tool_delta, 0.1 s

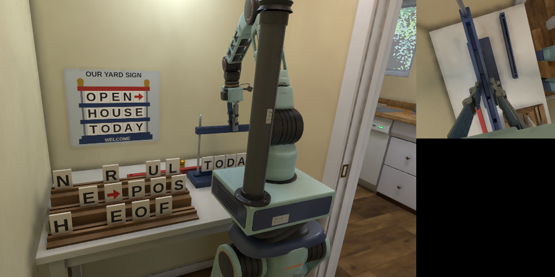R 135 309 1205, 12 99 5, 39 0 -92, 24. Base. Camera 572, 2 30 95, 100 -6 0

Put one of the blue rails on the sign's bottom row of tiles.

R495500538500500500476 B500500500
